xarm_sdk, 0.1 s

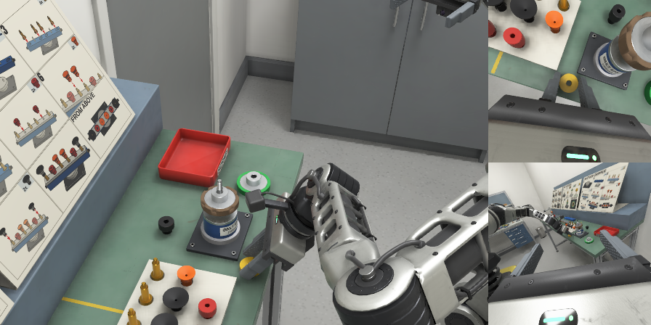R 378 -181 261, 18 98 -7, 98 -18 -6, 110. L 410 338 19, 49 26 -83, 47 -88 0, 35. Base. Camera 34 909 807, 43 -63 -65, -82 -57 1
right.set_servo_cartesian([377.6, -180.9, 261.0, -141.0, -84.8, 40.8])
right.set_gripper_position(850)
left.set_servo_cartesian([409.7, 338.2, 18.6, -179.8, -34.1, 27.9])
left.set_gripper_position(268)
base.move(0.0, 0.0, 0.0)

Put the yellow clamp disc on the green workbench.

right.set_servo_cartesian([377.6, -180.9, 261.1, -141.1, -84.8, 40.8])
left.set_gripper_position(415)
base.move(-0.2, 0.0, 0.0)
